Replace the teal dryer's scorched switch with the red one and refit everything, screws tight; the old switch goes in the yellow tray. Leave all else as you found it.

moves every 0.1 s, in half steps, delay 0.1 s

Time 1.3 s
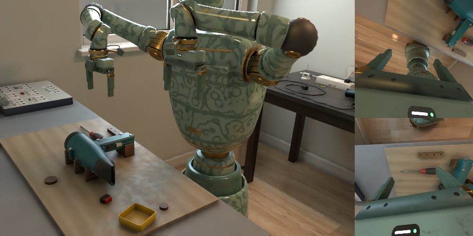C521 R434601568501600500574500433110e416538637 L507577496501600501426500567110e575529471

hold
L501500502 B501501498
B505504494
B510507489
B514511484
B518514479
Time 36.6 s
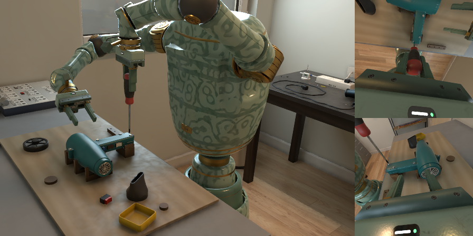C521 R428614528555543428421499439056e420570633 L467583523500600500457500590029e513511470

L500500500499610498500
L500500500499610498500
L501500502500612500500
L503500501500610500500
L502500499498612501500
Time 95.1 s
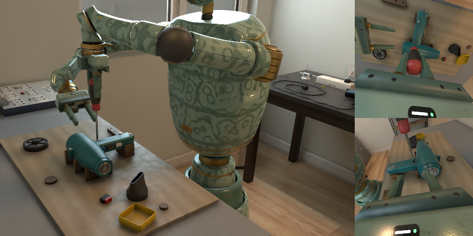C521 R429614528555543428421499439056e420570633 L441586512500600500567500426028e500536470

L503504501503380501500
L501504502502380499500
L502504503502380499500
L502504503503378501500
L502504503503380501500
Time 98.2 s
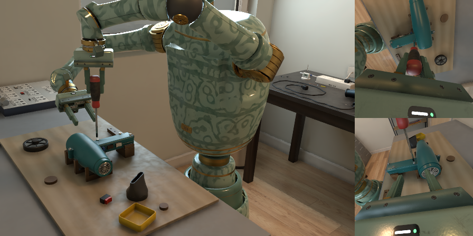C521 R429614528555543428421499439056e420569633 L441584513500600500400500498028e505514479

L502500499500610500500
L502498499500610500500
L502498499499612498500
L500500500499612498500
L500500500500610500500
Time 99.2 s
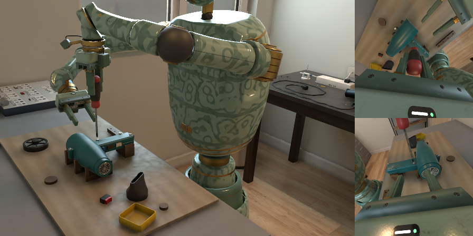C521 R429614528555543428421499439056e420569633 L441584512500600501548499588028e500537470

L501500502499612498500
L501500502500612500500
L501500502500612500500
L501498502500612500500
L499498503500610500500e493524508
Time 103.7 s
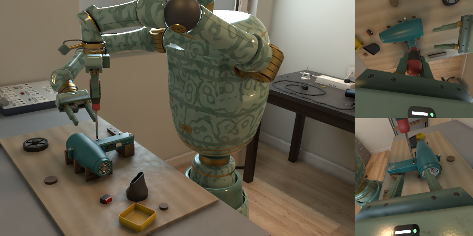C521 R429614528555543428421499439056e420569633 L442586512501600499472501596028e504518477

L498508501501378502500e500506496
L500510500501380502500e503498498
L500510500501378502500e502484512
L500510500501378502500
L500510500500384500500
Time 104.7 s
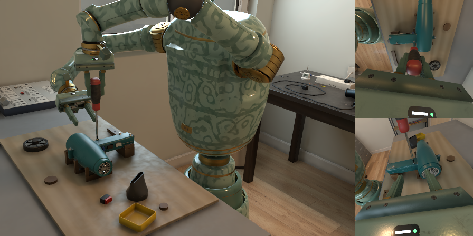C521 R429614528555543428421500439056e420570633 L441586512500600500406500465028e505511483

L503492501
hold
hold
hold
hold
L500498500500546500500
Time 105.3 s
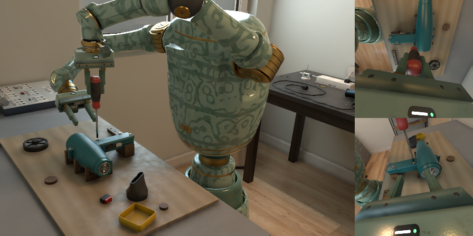C521 R428614528555543428421499439056e420569633 L442584512500600500407500464028e506510483

L500498500500594500500
L501498497500610500500e489546460
L502498499499610498500
L501500497499612498500
L500500500500612500500
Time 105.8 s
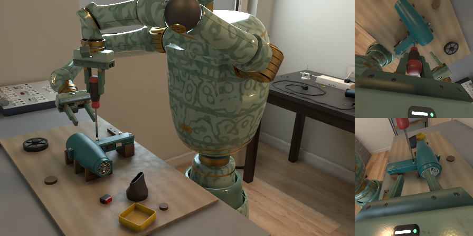C521 R429614528555543428421499439056e420569633 L441584512501600500408500538028e504518476

L500500500500610500500
L503500501500612500500
L502498499500610500500
L500498500500610500500
L500500500497610499500
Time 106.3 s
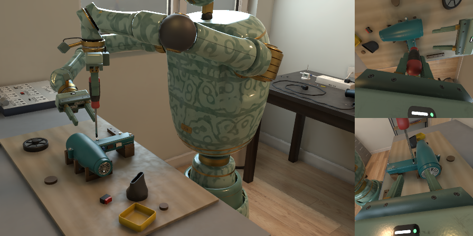C521 R429614528555543428421499439056e420569633 L441584512500600501488499599028e501530471

L501500502497612499500
L501500502500612500500
L500500500500610500500
L500500500500610500500
L501498502500612500500
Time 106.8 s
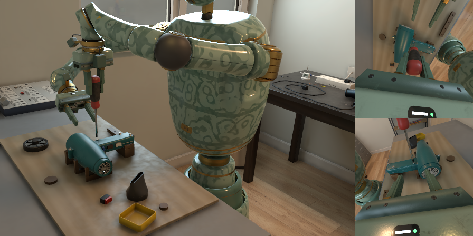C521 R429614528555543428421499439056e420569633 L441584512500600500579499561028e499541470

L501498502500612500500
L501500502500612500500
L501500502498612501500
L501500502498610501500e497510504
L501500502499610498500e499496503
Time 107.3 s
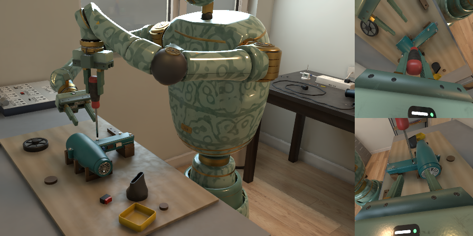C521 R429614528555543428421499439056e420569633 L441584512500600501592500461028e497551472

L501498502500610500500e500496500
L501498502500612500500e500500500
L500498500500610500500e500498500
L501498502500612500500e500498500
L503500501500612500500e500506500
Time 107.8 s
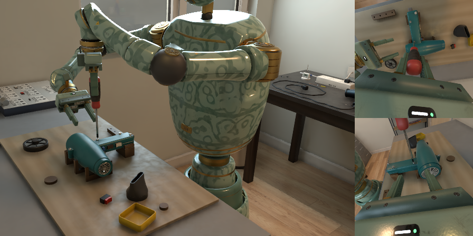C521 R429614528555543428421499439056e420569633 L441584513501600500512500401028e497550472

L503500501500610500500e498506501
L501500502500612500500e498502501
L501498502500612500500e497506504
L503500501500604500500
L503506501500572500500
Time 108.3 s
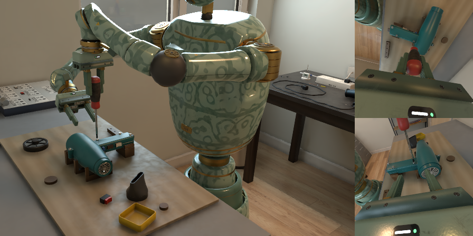C521 R428614528555543428421499439056e420569633 L441584513500600500420500440028e496551472

L502512499499538498500
L500510500499516498500
L500504500
hold
hold
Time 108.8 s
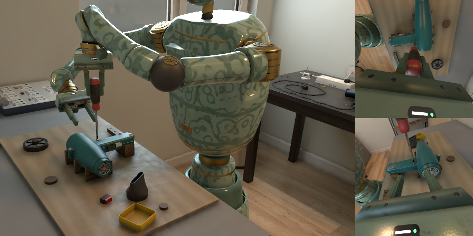C521 R429614528555543428421499439056e420569633 L441585513501600500404501473028e496555474

L500506500501448502500
L502506499501398502500
L502508499500380500500
L500508500499380498500
L500508500501378497500
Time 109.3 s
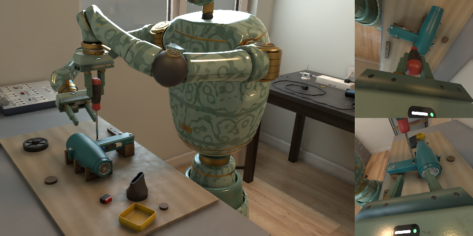C521 R429614528555543428421499439056e420569633 L441585513499600500434500425028e497550471

L502508499502378499500
L502508499502378499500
L503508501502378499500
L503508501502378499500
L503508501502378499500
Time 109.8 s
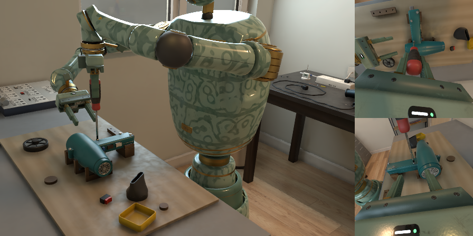C521 R429614528555543428421499439056e420569633 L441585512499600500539500408028e500537470

L501510502503378498500
L501510502503378498500
L501510502503378501500
L501510502503378501500
L501510502503378501500
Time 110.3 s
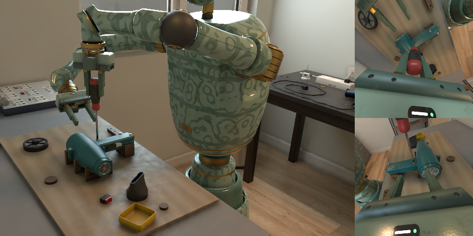C521 R429614528555543428421499439056e420569633 L441585512500600499600500494028e502526473

L499510503503378501500
L499510503503376501500e506474515
L499510503503378501500e503490505
L499510503501378502500e502500499
L499510503502378503500e500504496
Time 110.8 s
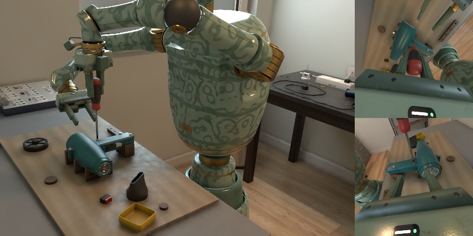C521 R429614528555543428421499439056e420569633 L442586512501600499549500587028e503518477

L498510501502378503500e500504496
L498510501502376503500e500504496
L498510501501376502500e498506497
L497510499501378502500e501502497
L499510498501378502500e500504496
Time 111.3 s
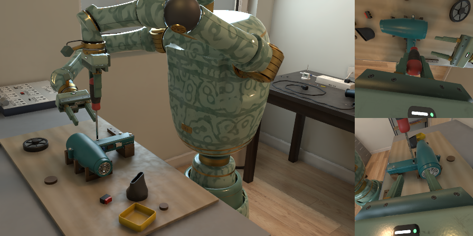C521 R429614528555543428421499439056e420569633 L442586512501600500442501582028e503518477

L500510500501378502500e503490505
L500510500501378502500
L498510501500384500500
L498510501500416500500
L500508500500452500500
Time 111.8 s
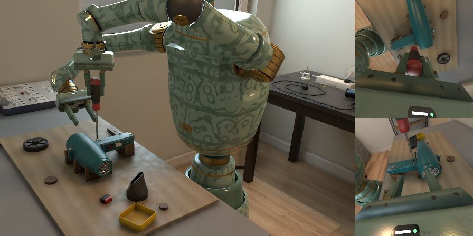C521 R429614528555543428421499439056e420569633 L442586512500600501401500486028e505513481

L502498499500478500500
L502490499
L500488500
hold
hold
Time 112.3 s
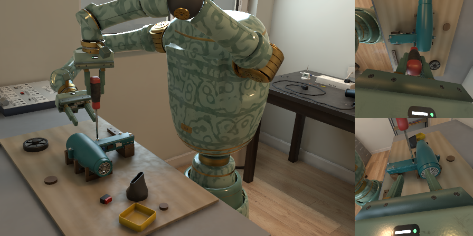C521 R428614528555543428421499439056e420569633 L441584512501600501406501465028e505510483

L502498499
hold
hold
hold
L500498500500546500500
L502498499500594500500
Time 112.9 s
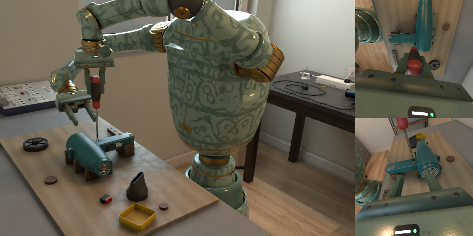C521 R429614528555543428421499439056e420569633 L442584512501600500406501465028e506510483

L502500499500610500500
L502500499500610500500
L501500502500610500500
L503498501498610501500
L502498499497612499500
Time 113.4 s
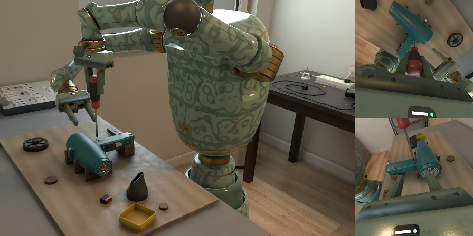C521 R429614528555543428421499439056e420569633 L441584512500600501418500557028e503520475

L500500500499612498500
L500500500499612498500
L500500500500610500500
L503500501500610500500
L503500501500612500500
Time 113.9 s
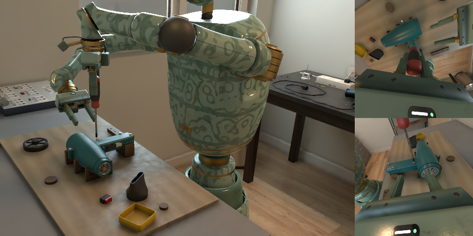C521 R428614528555543428421499439056e420569633 L441584512500600500509500600028e501531471

L500500500499612498500
L498500501499610498500
L499498503500612500500
L501498502500612500500
L501500502500612500500
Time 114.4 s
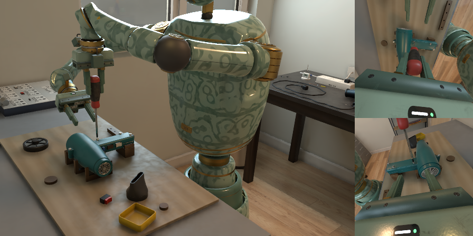C521 R428614528555543428421499439056e420569633 L441583512501600501591499542028e499542470

L501500502500612500500
L501500502498612501500
L501500502498610501500e497516504
L501500502500610500500e500502500
L501498502500612500500e498500501
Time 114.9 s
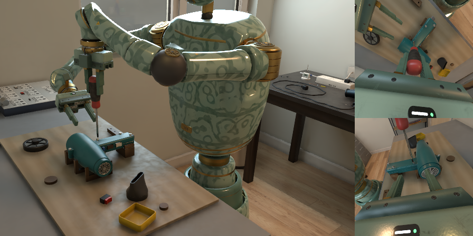C521 R429614528555543428421499439056e420569633 L441584512500600500582500443028e497550472

L500498500500612500500e500498500
L503498501500612500500e503498496
L503498501500612500500e501498497
L501500502500612500500e500500500
L500500500500612500500e500498500
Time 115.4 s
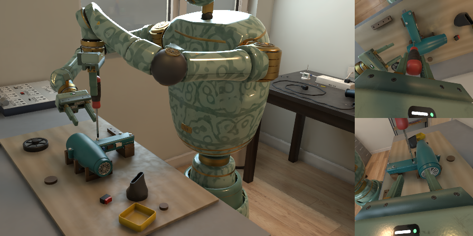C521 R429614528555543428421499439056e420570633 L441584513500600500491500400028e497550472

L503498501500612500500e500500500
L503498501499612498500
L503500501499606498500
L501508502500572500500
L500512500500540500500
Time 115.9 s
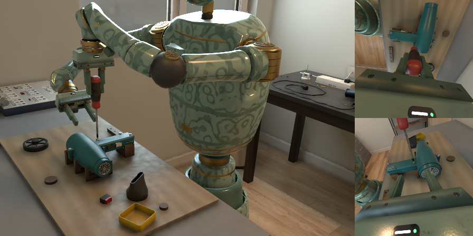C521 R429614528555543428421499439056e420569633 L441584513500600500410500456028e496553473

L502510499
L502504499500504500500
hold
hold
L500506500500448500500
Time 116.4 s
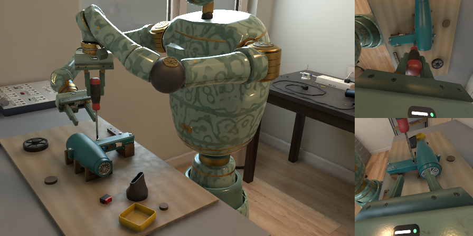C521 R429614528555543428421499439056e420569633 L441585513500600501403500474028e496556473

L500506500500398500500
L500506500500380500500
L500508500499380498500
L500508500501378497500
L500508500502378499500
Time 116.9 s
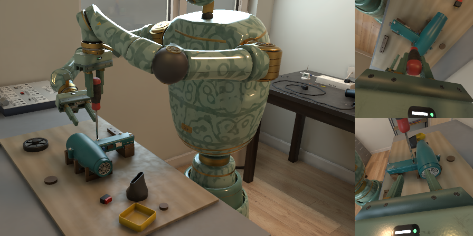C521 R429614528555543428421499439056e420569633 L441585513500600500452500412028e498548471

L502508499502378499500
L503508501502376499500
L501508502502378499500
L501508502502378499500
L501508502502378499500
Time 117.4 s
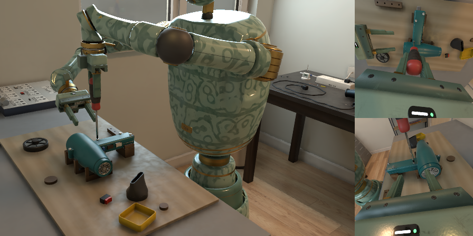C521 R429614528555543428421499439056e420569633 L441585512500600499558500418028e500535470

L501508502503378501500
L501510502503378501500
L501510502503378501500
L501510502503378501500
L499510503503378501500
